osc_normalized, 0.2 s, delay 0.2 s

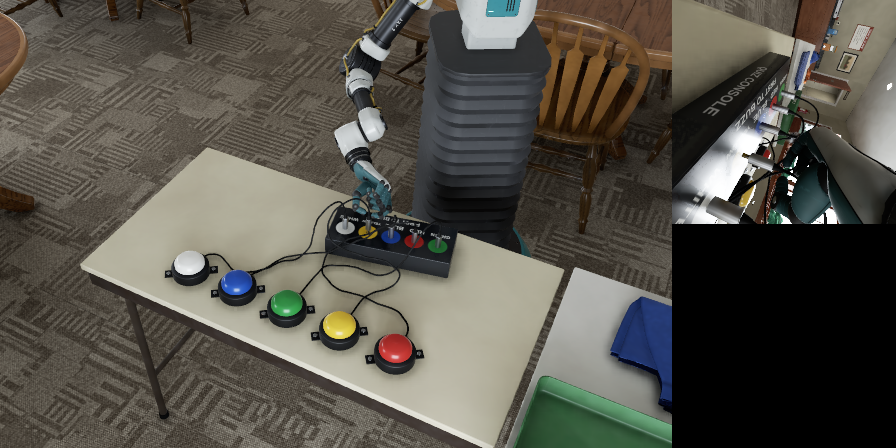R 531 -379 118, 84 -33 -44, 37 93 1, 5, tips 18 32 106, 18 61 108, 6 43 74, -10 40 66, -21 39 59. Base. Camera 1829 -487 1315, -73 2 -68, 2 100 0

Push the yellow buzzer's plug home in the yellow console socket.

[0.000, 0.000, 0.000, 0.000, 0.000, 0.000, 0.99, 0.000, 0.011, 0.000, 0.008, -0.028, 0.002, 0.000, 0.000, 0.000, 0.000, 0.000, 0.000, 0.000, 0.000, 0.000, 0.000, 0.000, 0.000]
